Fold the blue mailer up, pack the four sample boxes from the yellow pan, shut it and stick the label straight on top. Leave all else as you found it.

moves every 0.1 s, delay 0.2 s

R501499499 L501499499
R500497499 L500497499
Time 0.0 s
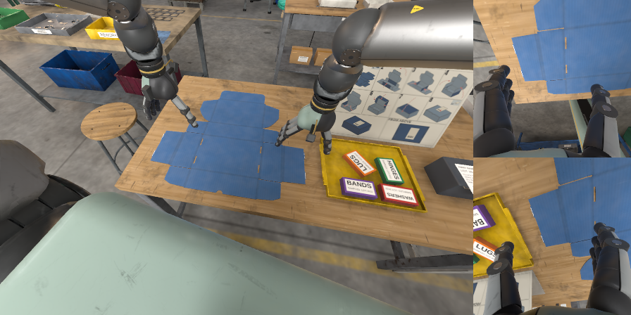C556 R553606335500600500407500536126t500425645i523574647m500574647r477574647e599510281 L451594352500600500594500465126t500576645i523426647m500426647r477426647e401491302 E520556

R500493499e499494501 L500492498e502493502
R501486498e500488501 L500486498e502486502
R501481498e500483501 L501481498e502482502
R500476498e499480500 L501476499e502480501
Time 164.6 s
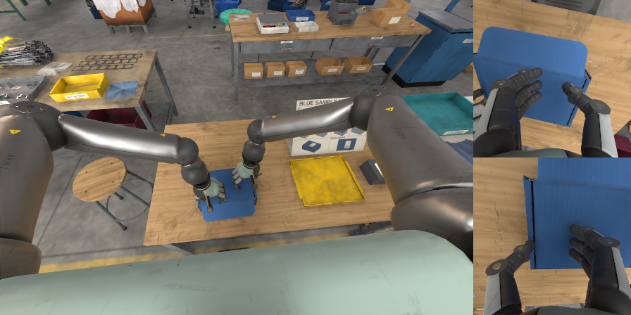C556 R510675339491600501404492472057t500462645i523536648m500536647r477536647e579565326 L477669315514599503403514478032t500526645i523476646m500476647r477476646e403561309 E494556

Ri500497500
R501500500500500500500
Rt500502501
hold
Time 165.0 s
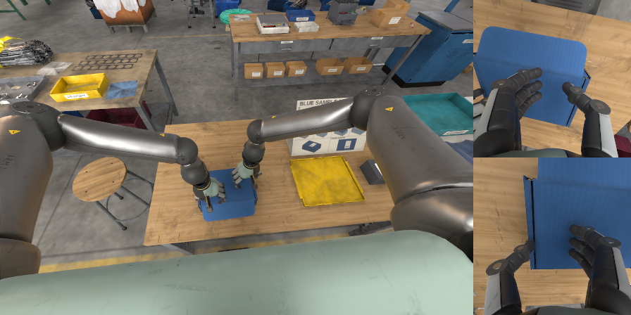C556 R511675339492600500404492473056t500463645i523535647m500536647r477536647e578565326 L477669315514599502403514478032t500526645i523476646m500476647r477476646e403561308 E494556

Ri500500499
hold
R501501498i500501499 L501500498
R502506497i500502500 L504500494
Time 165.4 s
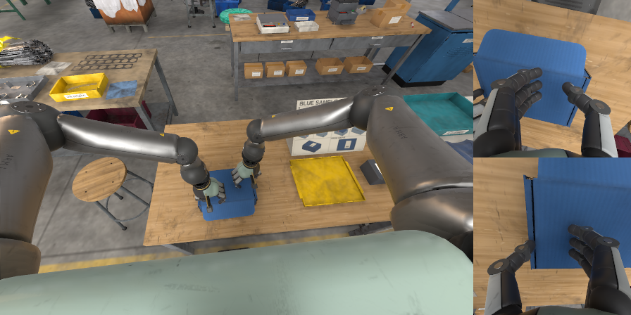C556 R510675339492600501404492473056t500463646i523534647m500536647r477536647e578565326 L477669315514599502403514478032t500526645i523476646m500476647r477476646e403561308 E494556

R504510496501499501500 L509499488499499500500
R504510496t500501500 L519499476498496500500
R503510496i500501500 L529501467498494501500
R503510496 L535509465499494503500
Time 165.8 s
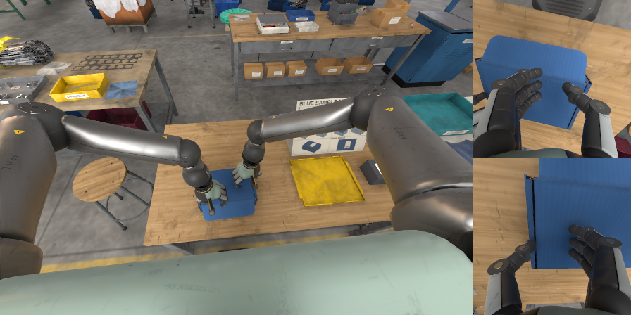C556 R511676339492600502404493472055t500464645i523535646m500536647r477536647e579565326 L481669310514599501404514476032t500526645i523476646m500476647r477476646e407563310 E494556

Rt500499500i500501501 L537516467500493504500e551520512
L538519468501493505500
L535520470501494505500
L524523479500496503500
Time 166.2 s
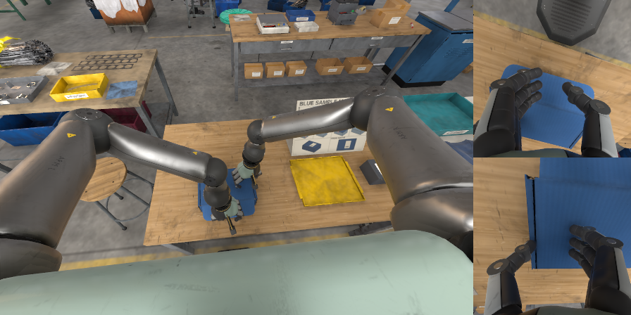C556 R511676339492600502404493472055t500464644i523536646m500536647r477536647e579565326 L497675295508600502406508466032t500526645i523476646m500476647r477476646e429572314 E494556

Rt500498501 L511526490500498501500
L503529497
Rt500497502 L499528500
Ri500500502 L499517505
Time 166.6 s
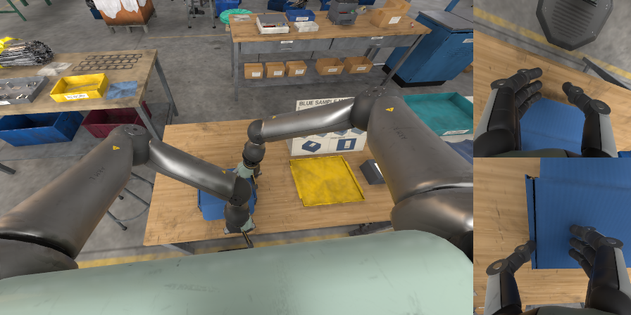C556 R511676339491600502404492472055t500464644i523536646m500536647r477536647e579565326 L503686289505600502408505462032t500526645i523476646m500476647r477476646e439582312 E494556

R503510496500500501500t500497502 L499506509e499498501
R504509496498501507500 L498502511
R505507497496502513500 L498501511501500499500
R506507497495503517500 L498497511501500497500
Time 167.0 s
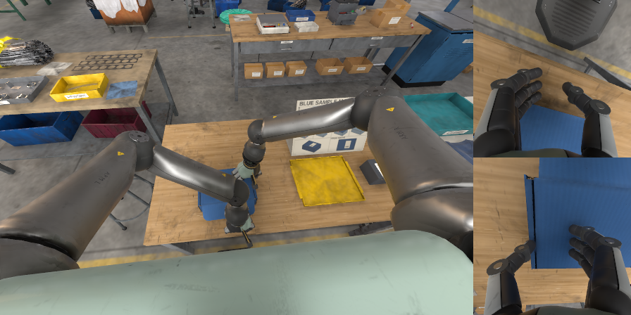C556 R511675339488599501404489473055t500463645i523536648m500536647r477536647e582565326 L503691293505600502408505462032t500526645i523476646m500476647r477476646e439583312 E494556

R506506497495504519500i500500499 L498493510502499496500
R505506497495504520500t500495502 L498490509502500496500
R504506496495504520500 L498490508502500495500
R504507496496503520500t500493502e530514479 L497490509502500495500
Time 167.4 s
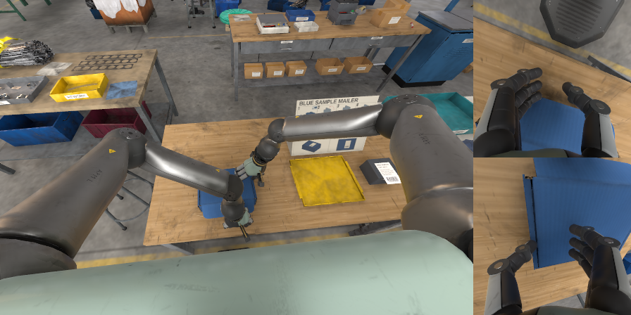C556 R512673340466594497408466479053t500466644i523536647m500536647r477536647e597568319 L502689297510599504408511462032t500526645i523476646m500476647r477476646e433581312 E494556

R503507495496503520500t500492502 L497489508502500495500
R502507495496503520500t500491502 L497490507502500496500
R502507495496503520500t500490502 L497491506501500496500
R502507495497503520500t500489502 L497491506501500496500
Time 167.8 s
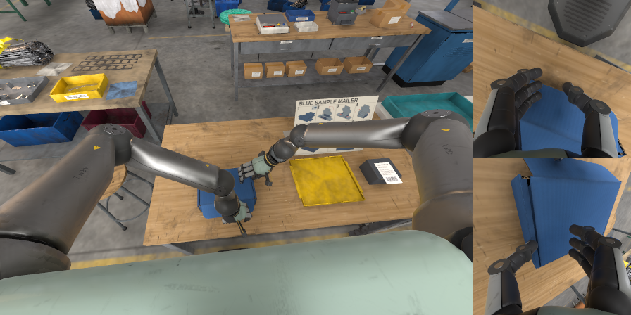C556 R514672341443582496419443485052t500467644i523536647m500536647r477536647e609571310 L501684301517598508409518462032t500526645i523476646m500476647r477476646e426578312 E494556

R502507495497504520500t500488503 L498490506502500496500
R503505496497504518500t500485503 L497491506502501496500
R502504496498503516500t500484503 L497491506501502495500
R500505496499502510500t500483502 L495488507500507493500
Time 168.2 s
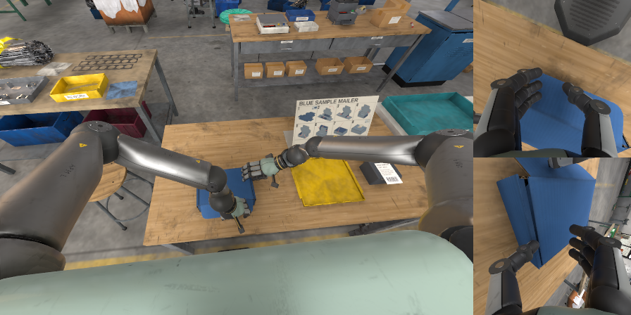C556 R516671341423564497437423492050t500468644i523536647m500536647r477536647e616577302 L501680304523597510410525464032t500526645i523476646m500476647r477476646e420576312 E494556

Rt500482502 L493486508499511490500e469485494
Rt500481501 L493487508499512490500
Rt500480501 L494488509499511491500
Rt500479501 L496492510497506494500
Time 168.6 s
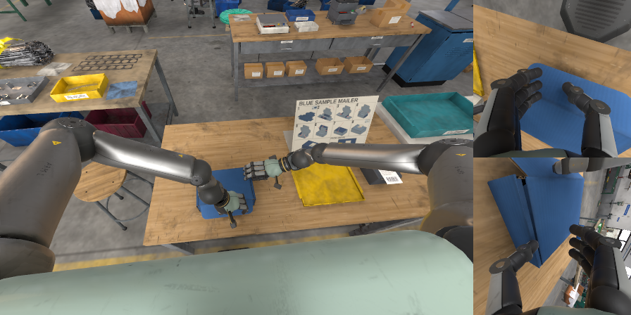C556 R517670341418558498443418493051t500467645i523536647m500536647r477536647e617579300 L499675307536593505410536476032t500526645i523476646m500476647r477476646e408571309 E494556

R497507496t500479501 L498497511497502497500
R495508495500498495500t500479501 L499503506
R493509495501497488500t500478500 L499507499499500500500
R492509495501496485500 L499509497
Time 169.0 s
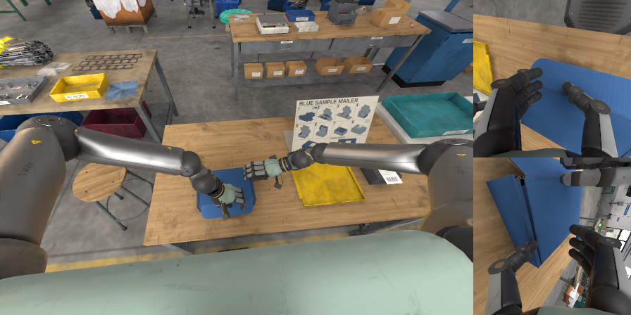C556 R516670341420560497440420492052t500466645i523536647m500536647r477536647e617578301 L499673311541591500411540480032t500526645i523476646m500476647r477476646e404569308 E494556

R493510495501496485500e483492519 L499509497
R494511495502496484500t500478501 L499508496
R494511494502496484500t500478501 L500507496
R495512495502497484500 L500506496
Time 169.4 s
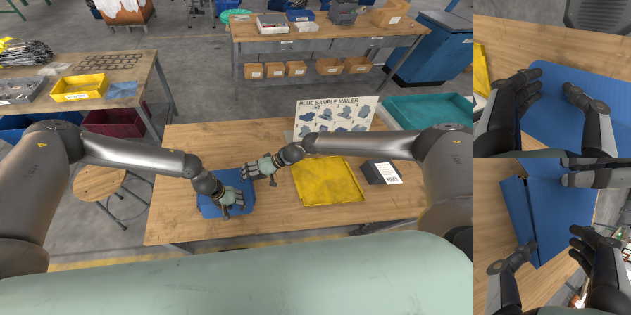C556 R514671341437577495424437487053t500466644i523536647m500536647r477536647e611572308 L499676310541591500411540480032t500526645i523476646m500476647r477475646e406572308 E494556

R497513495502498485500t500478501 L499506496
R499512496501499491500 L499506496r500501501
hold
Lr500502502
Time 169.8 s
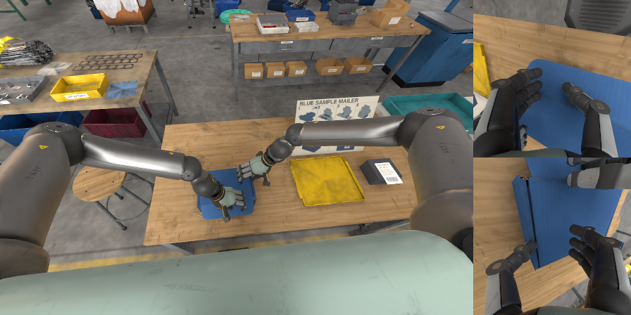C556 R512672341454589496413454483055t500464644i523536647m500536647r477536647e604569315 L500677310542591501411541480031t500525645i523476646m500476647r477474646e406573307 E494556

hold
R504510497500499502500t500480502 L501503494498500503500t500502500r500503502
R503509497499500505500 L502492483498497511500
R502508497498501508500 L504482471497493520500t500501500e548482523
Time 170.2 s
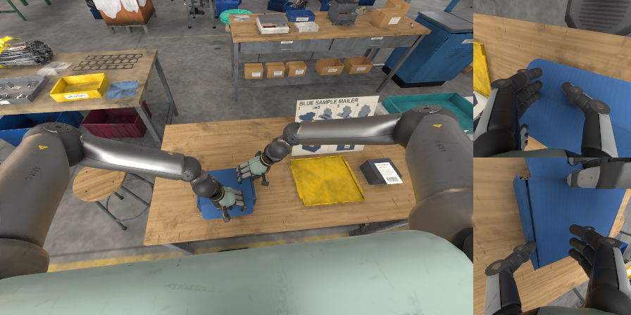C556 R512672341454589496413454483055t500464644i523536647m500536647r477536647e604569315 L499677310541591502411540479032t500526645i523476646m500476647r477473647e406573308 E494556

R502509497499500507500t500481502 L508489466498491521500r500502499e564489522
R501510496t500482502 L509506461499491519500r500500499e568505514
Rt500483502 L506518467500492515500r500499499e557517505
L504523479500494510500e540521498
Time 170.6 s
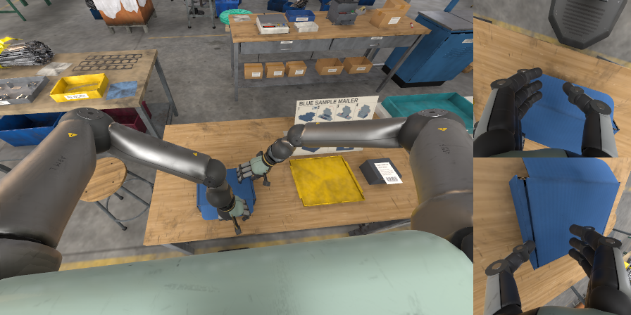C556 R511671341448586496416449484056t500463644i523536647m500536647r477536647e605570313 L500675294514599502407514467033t500527645i523476646m500476647r477477647e428570315 E494556

L501526490e520519495
R499510497499500502500t500483501 L499528498
Rt500484501 L499529501
L499527501
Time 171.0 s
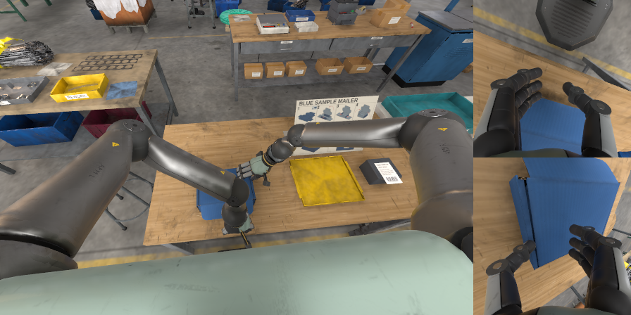C556 R512671341449586496416449484056t500463645i523536647m500536647r477536647e605570313 L502687289505600502408505462033t500527645i523476646m500476647r477476647e439579313 E494556

R500511496t500485502 L499515501
Rt500486502 L499505500
hold
hold
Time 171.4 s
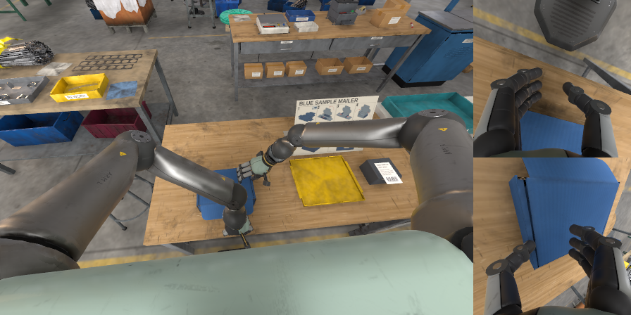C556 R512671341448586496416448484056t500463645i523536647m500536647r477536647e605570313 L502694290505600502408505462033t500527645i523476646m500476647r477476647e439584312 E494556

R501509496498500509500 L499499503
R504508497497501517500t500486502 L498500507
R506508497497502520500t500487501 L498500508
R505508497497502521500 L498500506
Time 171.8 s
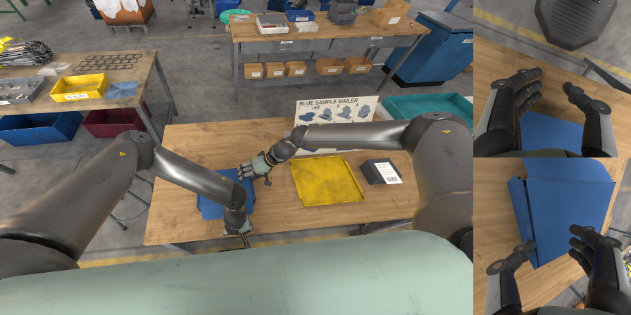C556 R513671341440580495421440486055t500464645i523536647m500536647r477536647e610572310 L501694291505600502408506462033t500527645i523476646m500476647r477476647e439584312 E494556

R504507496497502521500 L498500505
R503507496498502520500 L498500505
R502506496498502520500 L498500505
R503506496498502519500t500484502 L498500504
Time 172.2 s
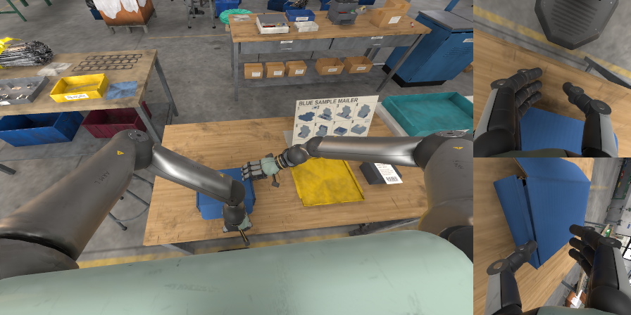C556 R515670341420559495441420490053t500465644i523536647m500536647r477536647e615578302 L501694294505600502408505462033t500527645i523476646m500476647r477476647e437583312 E494556

R502505496499501513500 L498497505501499498500
R499505496499500506500 L497494507502499497500e492493502
L497492506502500496500e490491503
Rt500483501 L497491505502500496500
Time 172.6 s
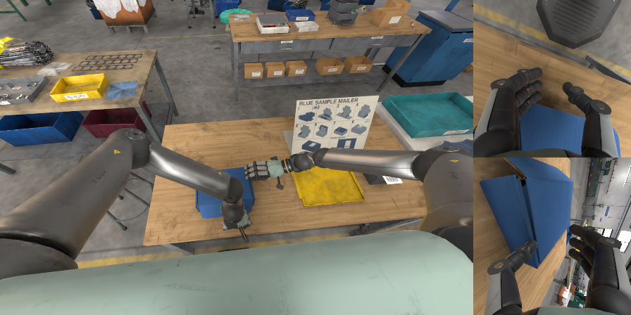C556 R517670341410544495457410493053t500465645i523536647m500536647r477536647e616583298 L500693296507600503408508462033t500527645i523476646m500476647r477476647e435581312 E494556

L498494503501500497500r500499500
hold
hold
R498499498e498499502 L497503496505510502500
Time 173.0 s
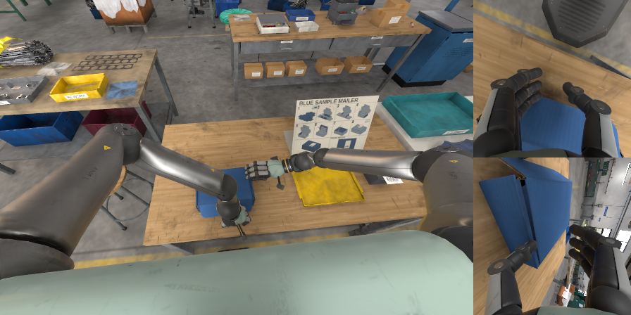C556 R517669341410544495457410493054t500465645i523536647m500536647r477536647e617583298 L500690298512599505408513462033t500527645i523476646m500476647r477476646e432579313 E494556

R498493499t500483501e500495503 L494506492510520505500
R496494499t500485500 L493504492511523508500e524501501
R495499499t500489500 L493501496511522510500e521507498
R496507499t500493500 L495500501510521509500e513510496
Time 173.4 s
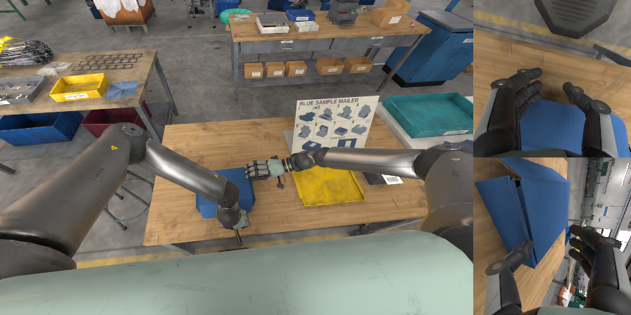C556 R516667341410543494457410493062t500457646i523536647m500536647r477536647e617581298 L498692296507599514401509486033t500527645i523476646m500476647r477475646e439579313 E494556

R497514499t500495500 L495501504508519507500e504510496
R496514498t500494500 L496498504505512504500e499505498
Rt500491501 L497493504e498498501
L498491504
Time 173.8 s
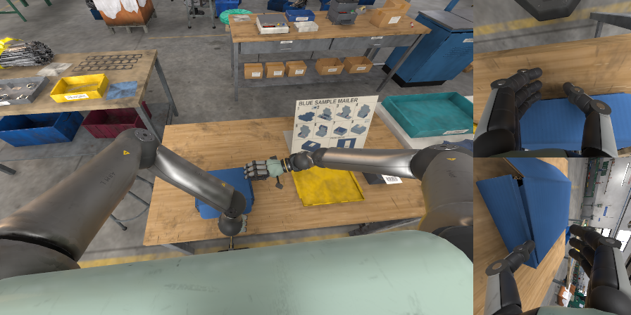C556 R515670342410543495457410493054t500465644i523536647m500536647r477536647e615583299 L496692297502597525401498513033t500527645i523476646m500476647r477475646e441583312 E494556

L499490503r500501500
Rt500486502 L499489504
Rt500485502 L498488504
L498488504
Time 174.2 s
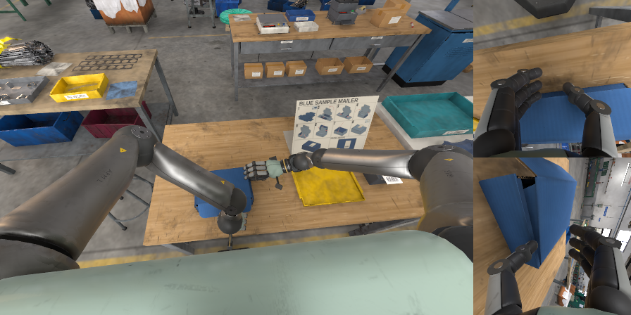C556 R516670342410543495457410493052t500467644i523536647m500536647r477536647e615583299 L496688299502597525401498513033t500527645i523476646m500476647r477475647e440580313 E494556

Rt500484502 L498488505
Rt500483502 L498488505
Rt500483501 L498488505
L499492504
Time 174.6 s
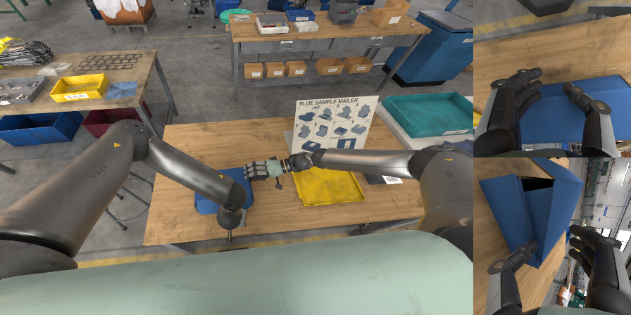C556 R516670342410543495457410493052t500467644i523536647m500536647r477536647e615583299 L496682301502597525401498513033t500527645i523476646m500476647r477475647e438576314 E494556

Rt500482501
L499500500
Rt500481501
L498499500
Rt500481501 L497495503500498499500r500502500
Rt500480501 L496491508500496497500
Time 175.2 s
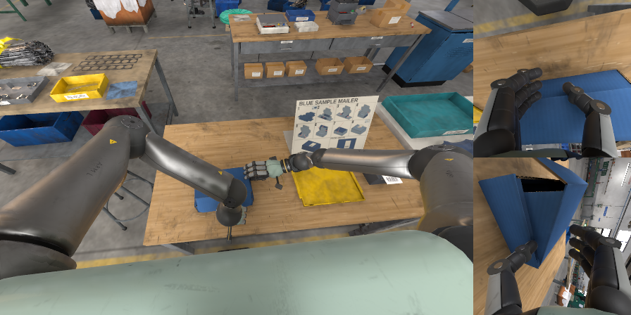C556 R516670342410543495457410493053t500466644i523536647m500536647r477536647e615583299 L495680302502597525401498513033t500527645i523476646m500476647r477475647e438575315 E494556

L495491510499494495500
L495494509498493493500e478493499
Rt500480501 L496497508496491490500
Rt500479501 L497499507494490487500
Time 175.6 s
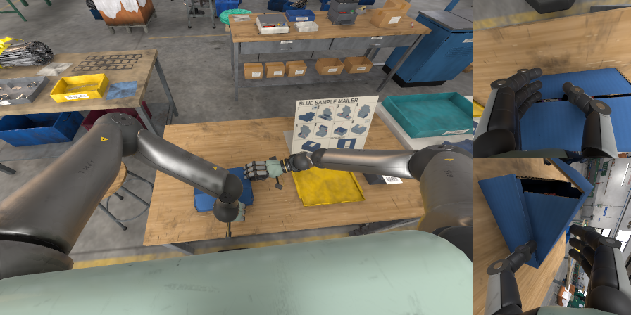C556 R515670342410543495457410493053t500466644i523536647m500536647r477536647e615583299 L494677305505597524400504507033t500527645i523476646m500476647r477475647e431572315 E494556

Ri500499500 L498499506493491484500
L497497506492492481500r500503499
Ri500496500 L497494506492493481500
R499506497501499500500 L498492507492494484500
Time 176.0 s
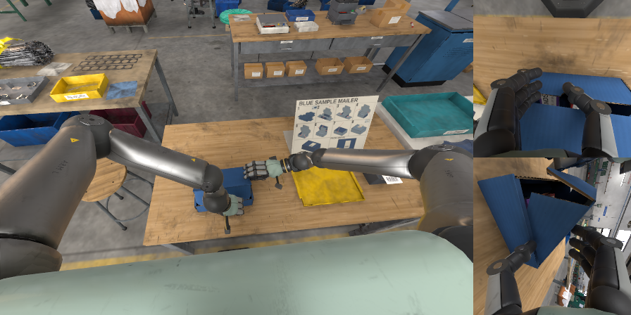C556 R515670342410543495457410494054t500465644i523539647m500536647r477536647e615583299 L495677307522596517403523493033t500527645i523476646m500476647r477475647e410573309 E494556

Rt500479501i500495499 L499491509491496489500
R499507497501500499500i500494499 L499491511491498494500
R497508497501499493500 L499496508494499498500
R494508496502498487500 L499503502497500499500r500499500e503498502
